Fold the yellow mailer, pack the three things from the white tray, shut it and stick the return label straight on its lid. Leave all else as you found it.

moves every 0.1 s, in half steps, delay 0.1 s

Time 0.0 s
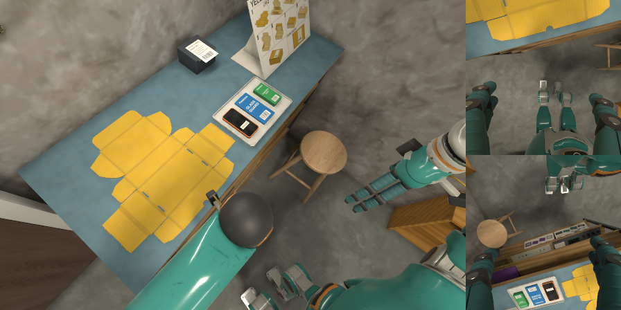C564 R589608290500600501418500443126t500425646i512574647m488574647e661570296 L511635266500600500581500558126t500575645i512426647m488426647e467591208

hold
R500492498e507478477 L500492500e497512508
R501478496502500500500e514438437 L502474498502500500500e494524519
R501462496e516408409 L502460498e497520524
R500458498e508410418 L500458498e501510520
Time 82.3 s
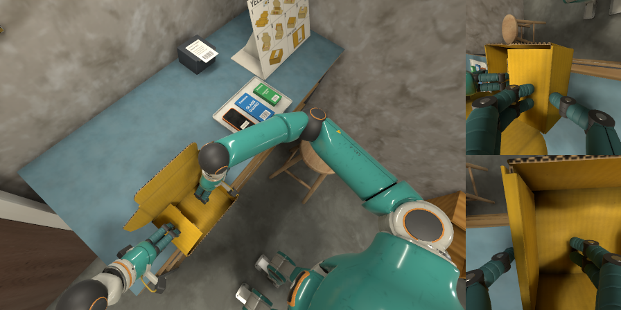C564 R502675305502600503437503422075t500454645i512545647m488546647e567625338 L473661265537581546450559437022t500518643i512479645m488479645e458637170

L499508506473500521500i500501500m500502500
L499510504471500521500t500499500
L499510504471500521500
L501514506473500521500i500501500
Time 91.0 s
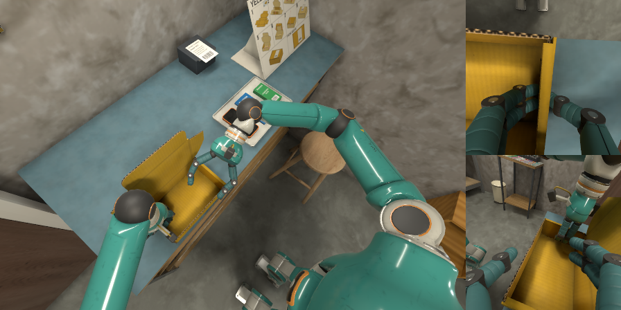C564 R499648300459553426409471529075t500453645i512546647m488546647e596633347 L461672276500600498438499422005t500510643i512488645m488488645e459623204

R527498560528476500500 L489500511t500497499i500502499m500503499
R526500562528476500500 Lt500501500i500499500m500499500
R527498560528476500500 L500498500t500502500i500498500m500498500
R527498560528476502500 L500492500t500503500i500497500m500497500
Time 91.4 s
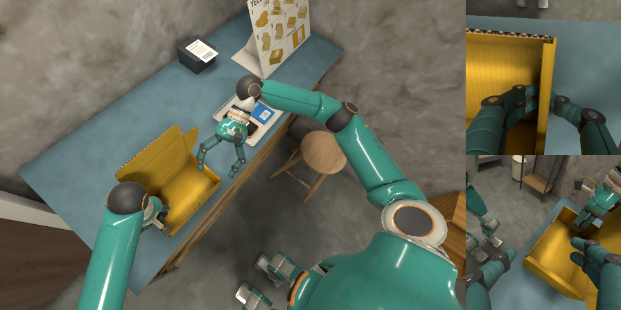C564 R505648314473568432406467505076t500453645i512546647m488546647e593626348 L459672278500600499438499422007t500511644i512487645m488486646e460622205

R527500560528474502500e492466501 L500474500t500504500i500496500m500496500
R527502560528474500500 L500454500t500512501i500490501m500490501
R525504558528476500500 L500436498t500512501
R527508558528476500500 L501428494498500500500t500510501e499450504
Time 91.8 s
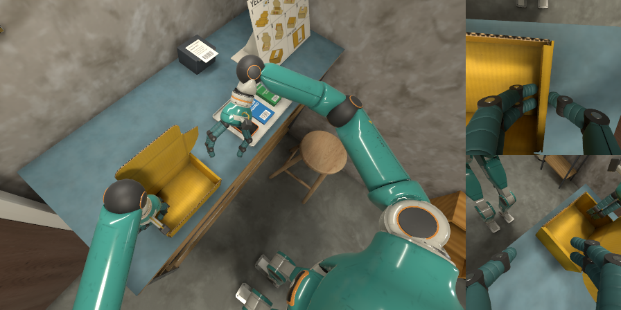C564 R511648327484581443407468480076t500453645i512546647m488546647e592620348 L459665278500600499438499422021t500518644i512481646m488480646e460618205

R527508558528476500500 L496422485t500505501e497436492
R527512558528476500500 L487428472e495436477
R527516556528474502500 L474438452i500499500e490448454
R527518556528476502500 L461448439e489456444
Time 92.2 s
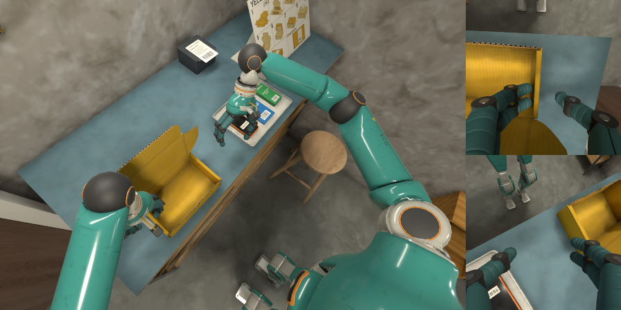C564 R518651341493591459413475457076t500453645i512546647m488546647e593617348 L457649274500600499438499422033t500526645i512476646m488476647e458604200

R527520554528476500500 L456454432e492456436
R527518556528476500500 L460452436e495462441
R529522554528476500500 L477474461e498480469
R529520556528476502500 L492492487e499496490
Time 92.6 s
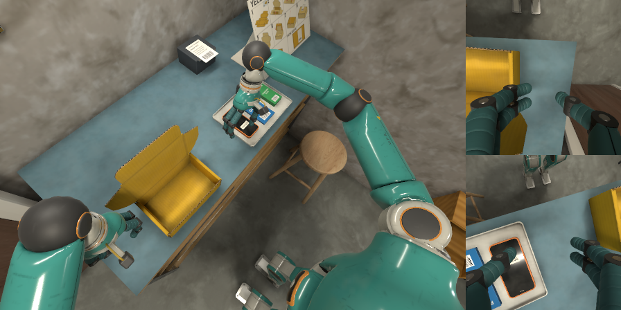C564 R524655353499598478423485438076t500453645i512546647m488546647e596615349 L448639260500600499438499422033t500526645i512476646m488476647e457597188

R529520558528476502500
R528522552526478499500
R514510530516486500500
hold
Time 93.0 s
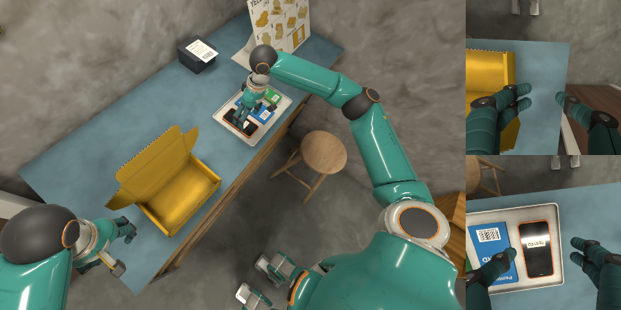C564 R530659365501600498435499424076t500453645i512546647m488546647e602615350 L448638259500600499438499422033t500526645i512476646m488476647e457597188

R500500500
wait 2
R500500500
R500500498
R502500498 L500500498
hold
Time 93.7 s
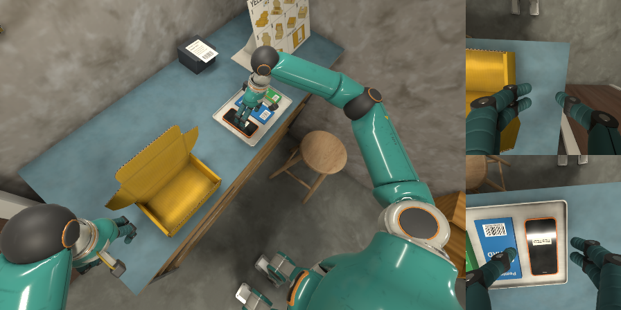C564 R531659366501600498436499423076t500453645i512546647m488546647e602614350 L448638259500600498438499422033t500526645i512476646m488476647e457597188

hold
hold
R488524515502498500500t500503500i500499500m500498500
R476548527502496500500t500506500i500496500m500495500
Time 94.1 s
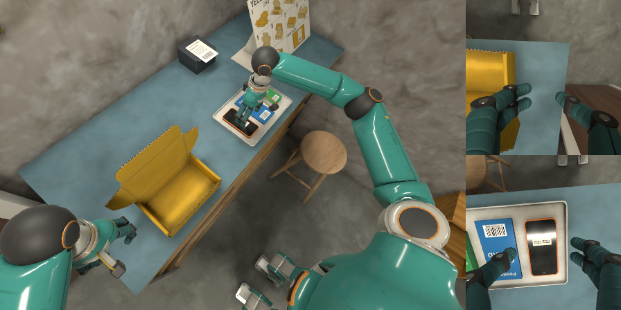C564 R530661367501600499436500423076t500453645i512546647m488546647e601615350 L448638259500600499438499422033t500526645i512476646m488476647e457597188

R476556527500496500500t500502500i500499500m500498500
R486548518500496500500t500499500i500499500
R493544509m500501500 L502498500
R498538502t500504500i500496500m500496500e502512498
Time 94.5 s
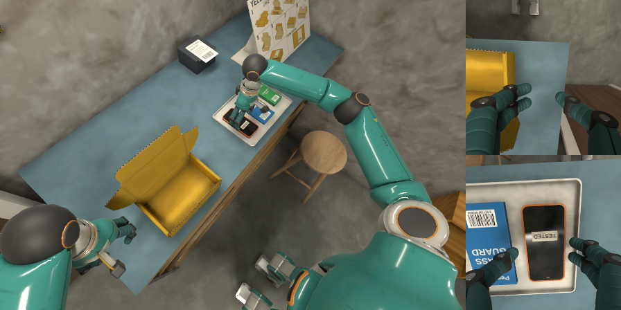C564 R526672371501600499438500421072t500455645i512544647m488544647e597620349 L448638259500600498438499422033t500526645i512476646m488476647e457597188

R500524500i500495500m500495500e506504499
R500508500m500499500
R500504500t500505500i500495500m500501500
Rt500505500i500495500
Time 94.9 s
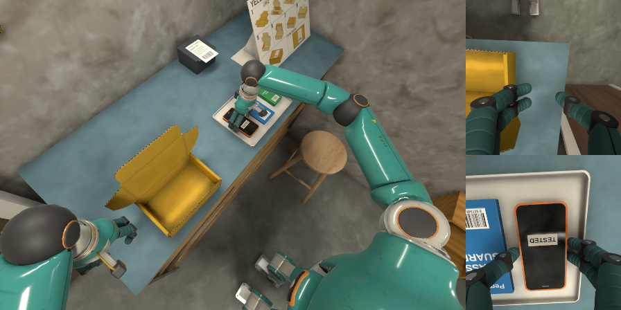C564 R526675371501600499438500421065t500459645i512541647m488542647e597621349 L448638259500600498438499422033t500526645i512476646m488476647e457597188

hold
Ri500497500m500497500
Rt500510499i500493499m500492499
Rt500516498i500488499m500487499
R500498500t500516497i500487498
R500490498t500517497i500486498m500488499
R500474498t500517497m500488499
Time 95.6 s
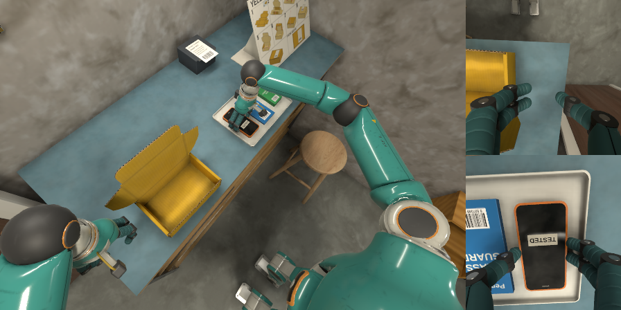C564 R526674371501600499438500421062t500461645i512539647m488540646e597621349 L448638259500600498438499422033t500526645i512476646m488476647e457597188

R498454498500498502500
R495438489500484500500
R493430477500470500500
R486444452500464500500
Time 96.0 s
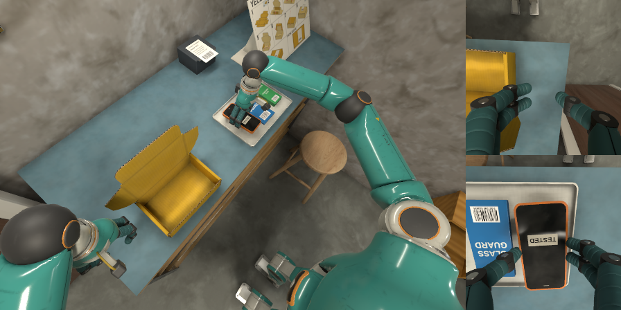C564 R525662368501600499448500415062t500461645i512539647m488540647e596616349 L448638259500600498438499422033t500526645i512476646m488476647e457597188

R482464433500462500500
R478478423500462500500
R476482420500462500500e482492496
R476484420498462500500e474492495
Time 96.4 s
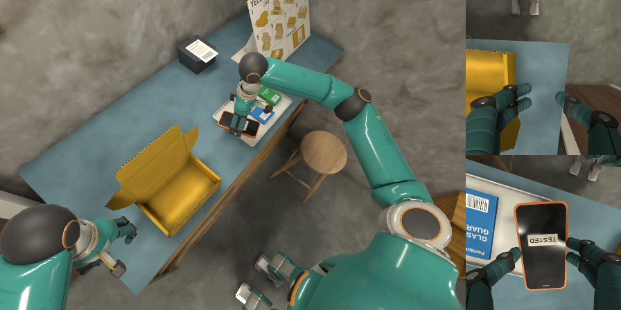C564 R521656352501600500474500403062t500461645i512539647m488539647e593614348 L448638259500600498438499422033t500526645i512476646m488476647e457597188

R476482422498464500500e470484494
R471486424500464500500e465480491
R465488427500462500500e455486486
R458492430498462500500e450496484
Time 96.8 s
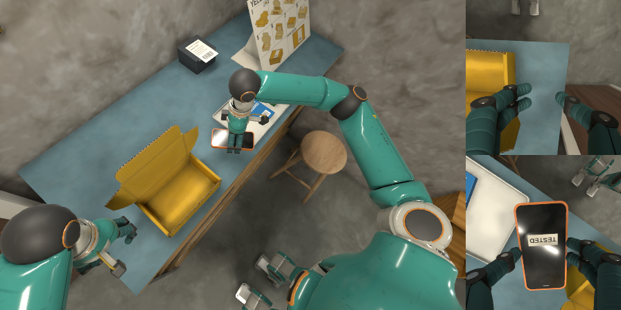C564 R514653336501600500503500400062t500461645i512539647m488539647e586611346 L448638259500600499438499422033t500526645i512476646m488476647e457597188

R456498436498464500500e446498481
R454502438500462500500e446488479
R449498441500462502500e445482475
R449502443500464500500e441492470
